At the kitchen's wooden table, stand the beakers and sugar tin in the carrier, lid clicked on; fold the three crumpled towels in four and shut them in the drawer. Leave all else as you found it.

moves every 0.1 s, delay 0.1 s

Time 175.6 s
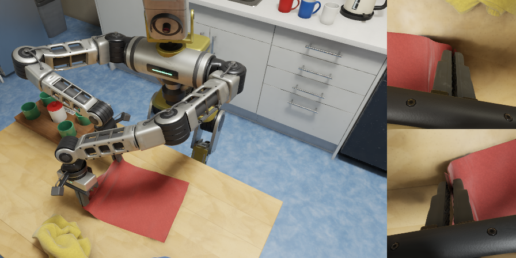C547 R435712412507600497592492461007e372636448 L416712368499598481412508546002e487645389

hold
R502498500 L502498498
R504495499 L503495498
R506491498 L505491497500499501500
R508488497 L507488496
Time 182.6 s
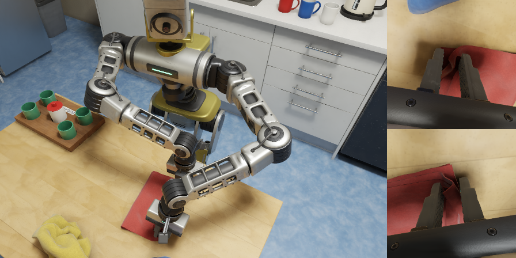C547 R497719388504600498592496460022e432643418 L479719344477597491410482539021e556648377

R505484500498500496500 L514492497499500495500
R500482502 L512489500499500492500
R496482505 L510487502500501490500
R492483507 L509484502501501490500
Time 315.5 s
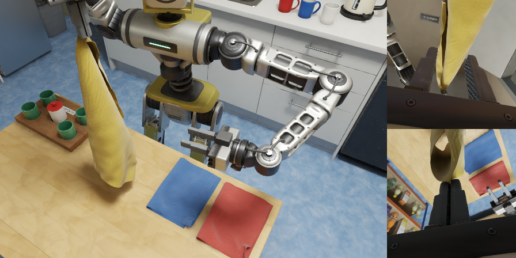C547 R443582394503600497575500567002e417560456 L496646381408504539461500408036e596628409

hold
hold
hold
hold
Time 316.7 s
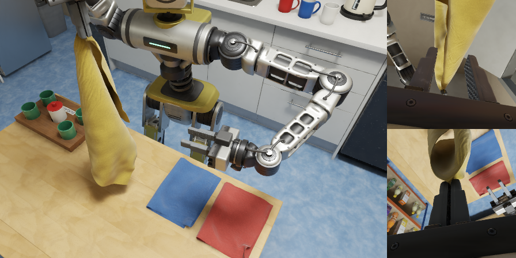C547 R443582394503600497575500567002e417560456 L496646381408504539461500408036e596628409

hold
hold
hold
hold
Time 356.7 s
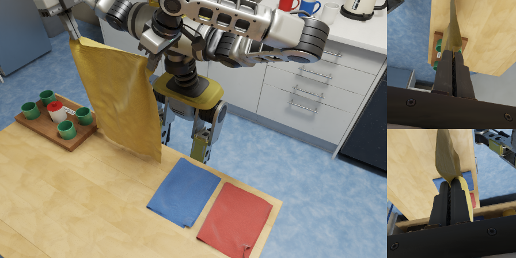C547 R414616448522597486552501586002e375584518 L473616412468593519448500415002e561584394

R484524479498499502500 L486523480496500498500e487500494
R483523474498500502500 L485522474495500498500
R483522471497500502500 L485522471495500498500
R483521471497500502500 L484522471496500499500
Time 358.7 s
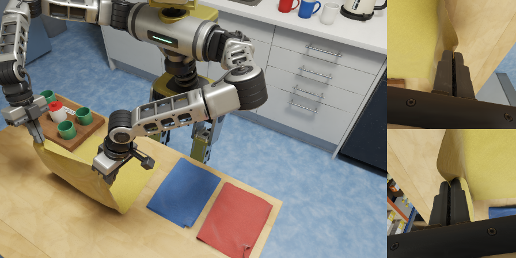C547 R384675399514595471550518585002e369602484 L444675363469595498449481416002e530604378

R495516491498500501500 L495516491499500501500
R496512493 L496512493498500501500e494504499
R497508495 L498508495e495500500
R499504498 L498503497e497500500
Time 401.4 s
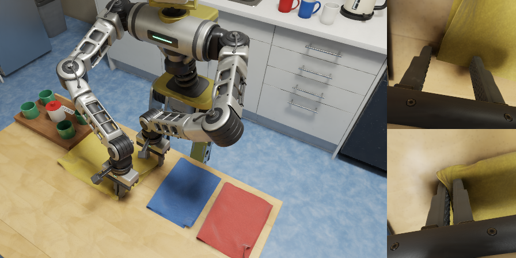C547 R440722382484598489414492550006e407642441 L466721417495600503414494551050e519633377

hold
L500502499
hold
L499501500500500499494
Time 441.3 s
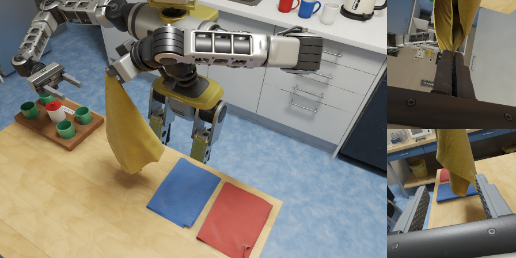C547 R406651432586509449449500414060e367633531 L449611402428558539452500412002e560588390

L499499499500491499500
L499499499500489498500e505488510
L499499499501487498500
R500501500 L498500498501485497500
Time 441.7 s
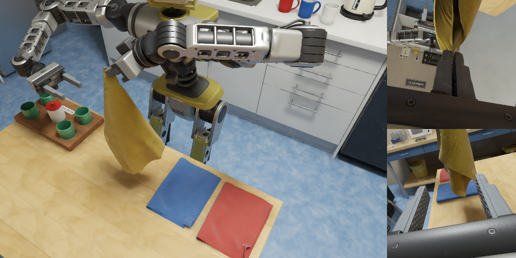C547 R406651432586509449449500414060e367632531 L449611402425559530463501407002e561586393

L498500498500484497500
L498499498500483497500e501483515
L499499498500482496500e499484514
L499500498501482496500
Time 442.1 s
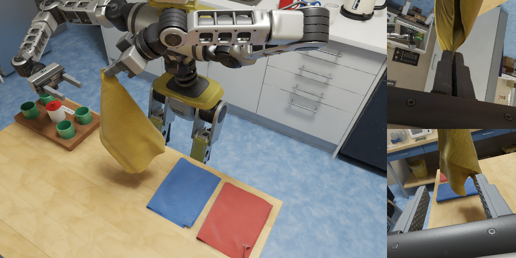C547 R406651432586509449449500414060e367633531 L448611401423562513486503401002e562579399

L499500498501482497500e495481518
L500499499500482497500e494482517
L500499498501482497500e492481518
L500499498501481496500e489481518
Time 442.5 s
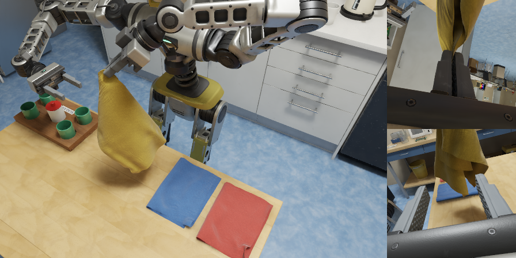C547 R406651432586509449449500414060e367633531 L448610400426566492513503401002e561571406

L500499498501481496500
L500499498501482497500e487484517
L500499498500482497500e486487513
L501499498500482497500e484487512
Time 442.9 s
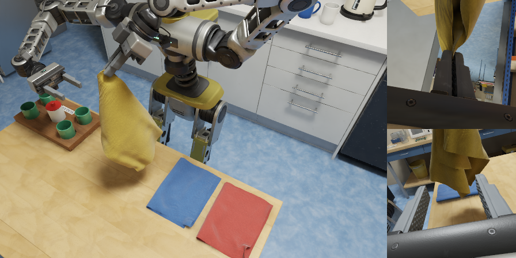C547 R406651432586509449449500414060e367633531 L448610399435571472543503410002e554562415

L501499499501482497500e483488512
L501500500501482497500e481490510
L501500499501482497500e480492508
L500500499501482498500e480494504
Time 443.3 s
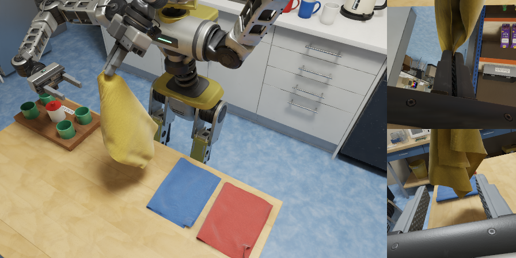C547 R406651432586509449449500414060e367633531 L448610399447573458563501422002e549558419

L500502499502482498500e480496502
L500502499503482499500e480497500
L500502499504482499500e480498499
L501502499503482499500e480499498
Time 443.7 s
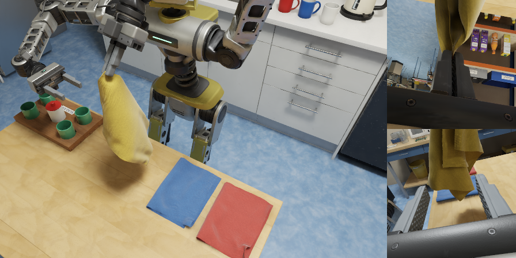C547 R406651432586509449449500414060e367633531 L448610398462576447582501442002e540556420

L501503499503482499500e480500497
L500503499503482499500e479501496
L500502500503482499500e479502495
L500502500503482499500e479503495
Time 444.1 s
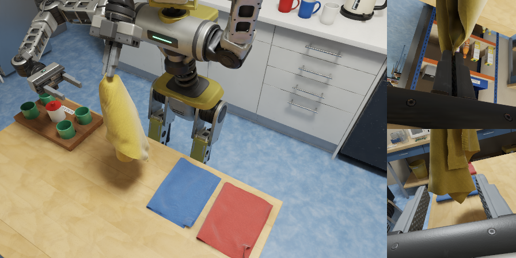C547 R406651432586509449449500414060e367633531 L448612398480580443595502470002e529556419

L500502500503482499500e480504494
L500502500503482499500e480505494
L501503501503482499500
L501503501503482499500
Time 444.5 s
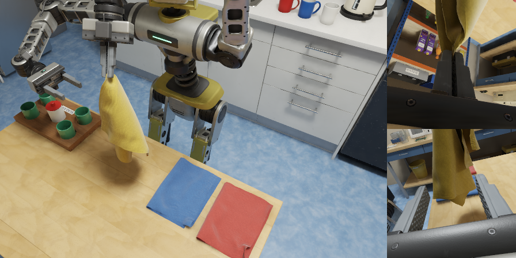C547 R406651432586509449449500414060e367632531 L448612398497582444600502497002e520558417

L500504501503482500500
L500506500503483500500
L501509500503484500500
L500512501503485500500
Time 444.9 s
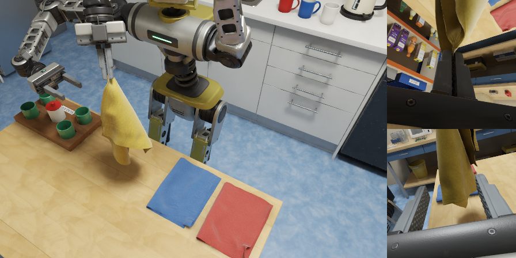C547 R406651432586509449449500414060e367633531 L449614398510585448598501521002e514558419

L500514501503486501500
L500515500503489501500
L500514499502491501500
L500511500502492501500
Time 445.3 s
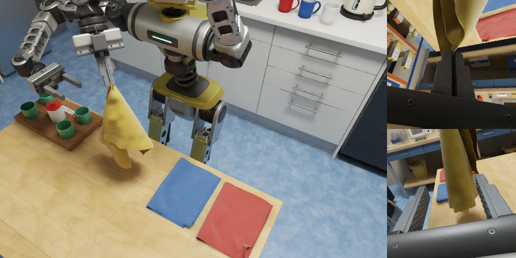C547 R406651432586509449449500414060e367633531 L449620399520587455592500540002e509560418

L500508501502494501500
L500506500501496501500
L500504500
L500502500500499500500
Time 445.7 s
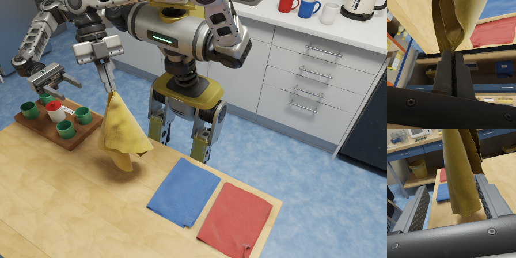C547 R406651432586509449449500414060e367633531 L449624398523588459587501549002e507562417

hold
hold
L500500500
hold
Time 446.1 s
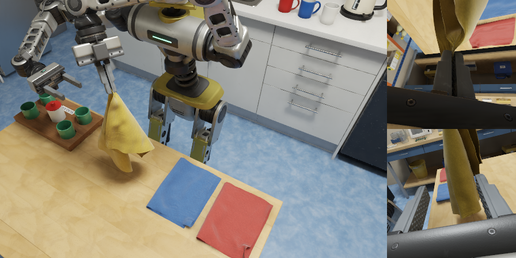C547 R406651432586509449449500414060e367633531 L449625399523588459587500549002e507562417

hold
hold
hold
hold
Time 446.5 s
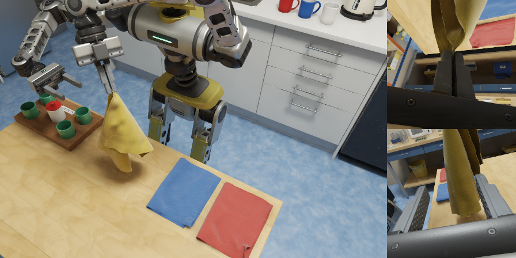C547 R406651432586509449449500414060e367633531 L449625399523588459587500549002e507562417

hold
hold
hold
hold
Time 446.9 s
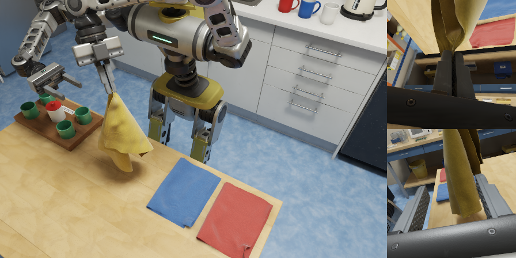C547 R406651432586509449449500414060e367633531 L449625399523588459587500549002e507562417

hold
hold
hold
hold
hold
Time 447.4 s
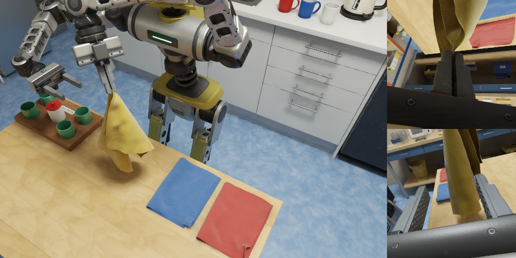C547 R406651432586509449449500414060e367633531 L449625399523588459587500549002e507562417

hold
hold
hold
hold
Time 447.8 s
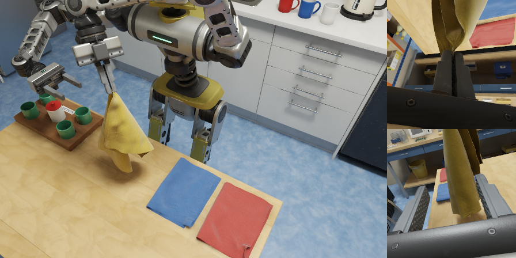C547 R406651432586509449449500414060e367633531 L449625399523588459587500549002e507562417

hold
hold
R501503493500499500486
R501507485500497499500
R501509478500495499500
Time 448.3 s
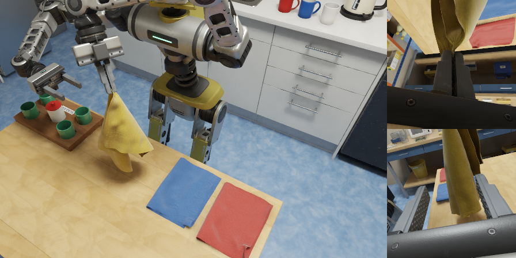C547 R406652431586509450449500414058e366633529 L449625399523588459587501549002e507562417

R501511474499494499500
R504512472499494498500e498516461
R506513470499494498490
R510512470499494499500
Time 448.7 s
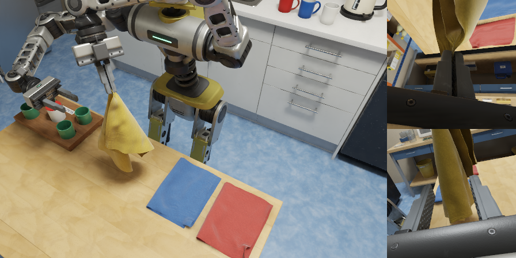C547 R407657419591506458458500409036e365643510 L449625399523588459587501549002e507562417

R515512472500494499500
R520510473500495499500
R524509475500496500500
R524508477500496500500
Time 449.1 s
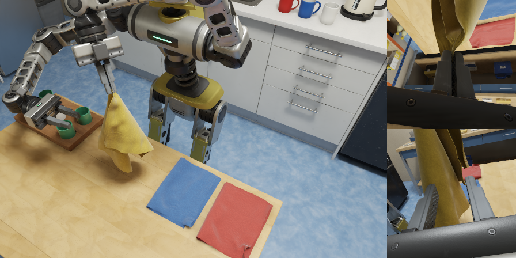C547 R414662406594504467467500406036e367649494 L449625399523588459587500549002e507562417

R522506480500496499500
R518505484
R513504487500499500500
R507502493
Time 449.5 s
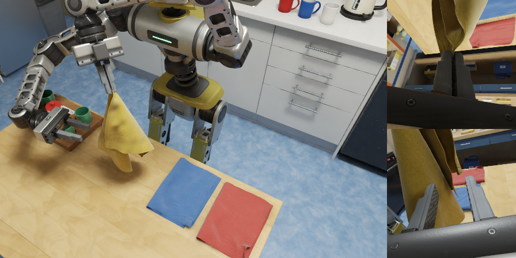C547 R422664398596503471471500404036e371651486 L449625398523588459587500549002e507562417

hold
hold
hold
hold
hold
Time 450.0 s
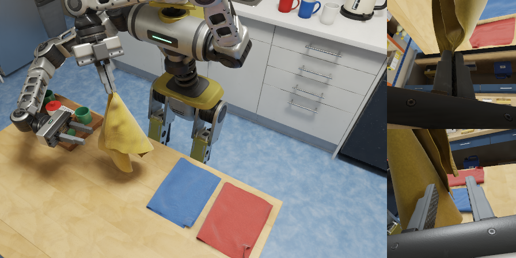C547 R424665397596503472472500404036e372652484 L449625399523588459587500549002e507562417

hold
L500500500502500501500
L500501500504499502500
L500501500507499504500
L500502500510499507500
L500502500513499508500
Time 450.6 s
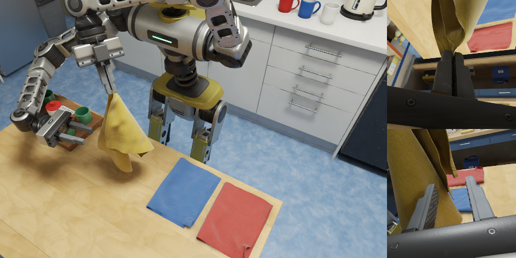C547 R424665397596503472472500404036e371652484 L449625399519592466587500550002e510563413

L501501500514500508500
L500501500514499509500
L500501500514499509500
L500501500514499509500
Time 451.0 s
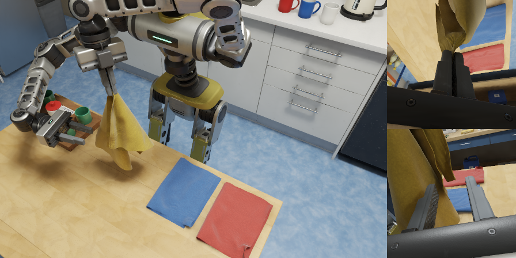C547 R424665397596503472472500404036e371652484 L449626399507599487586501551002e518566404

L500501500514499509500
L500500500514499509500
L500500500514499509500
L500500500514499509500
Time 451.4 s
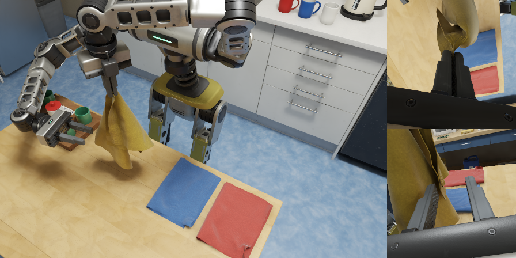C547 R424665397596503472472500404036e371652484 L449626399494599508585501552002e525572397

L500500500514499508500
L500499499513499508500
L500499499512500507500
L500499500509500505500
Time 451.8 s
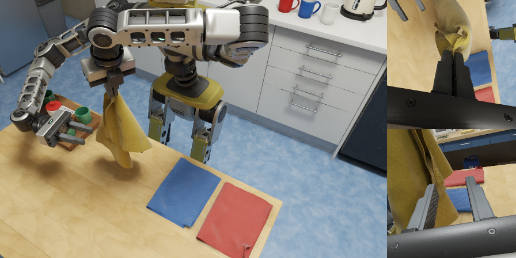C547 R424665397596503472472500404036e371652484 L449626398482594528585500553002e531578391

L500499501505499503500
hold
L500500500501500500500
hold
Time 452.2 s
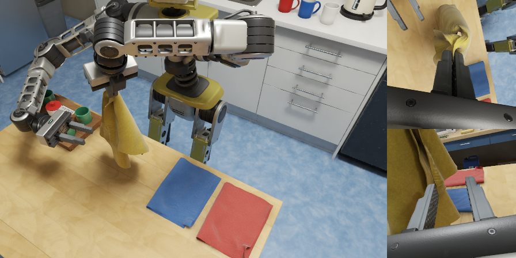C547 R424665397596503472472500404036e371652484 L449625399478591534584500554002e532580390

hold
hold
R501500500
hold
